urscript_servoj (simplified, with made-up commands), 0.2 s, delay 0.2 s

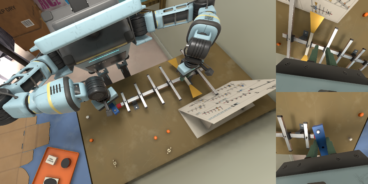R joints 147 26 -104 118 -69 78 -108, 401 -74 167, 0 0 -100, 25 -97 0, 27. L joints 147 67 -103 116 -76 97 55, 440 340 192, 0 0 -100, 12 -99 0, 25. Torso joints 361. Base. Camera 671 19 779, -41 10 -91, 41 91 -9
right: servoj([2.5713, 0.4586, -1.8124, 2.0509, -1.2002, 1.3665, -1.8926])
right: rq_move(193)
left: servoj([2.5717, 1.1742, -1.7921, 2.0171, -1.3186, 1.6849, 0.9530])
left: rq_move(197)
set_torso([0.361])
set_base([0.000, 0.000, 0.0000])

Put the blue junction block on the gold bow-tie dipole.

right: servoj([2.5724, 0.4593, -1.8120, 2.0528, -1.2000, 1.3665, -1.8913])
right: rq_move(255)
left: servoj([2.5722, 1.1748, -1.7918, 2.0185, -1.3180, 1.6852, 0.9539])
set_base([0.001, 0.060, 0.1791])
